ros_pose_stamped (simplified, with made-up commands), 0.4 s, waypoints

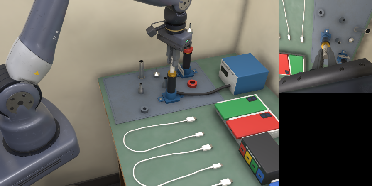R 561 -80 169, 0 0 -100, -2 100 0, 14. Base. Camera -59 -662 760, 47 59 -66, 77 -64 -2
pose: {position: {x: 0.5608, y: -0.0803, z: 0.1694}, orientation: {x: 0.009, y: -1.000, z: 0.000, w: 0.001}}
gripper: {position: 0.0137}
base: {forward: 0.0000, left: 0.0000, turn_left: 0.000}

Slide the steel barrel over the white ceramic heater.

pose: {position: {x: 0.5607, y: -0.0806, z: 0.1719}, orientation: {x: 0.008, y: -1.000, z: 0.000, w: 0.003}}
gripper: {position: 0.0237}
base: {forward: -0.0001, left: 0.0000, turn_left: 0.000}
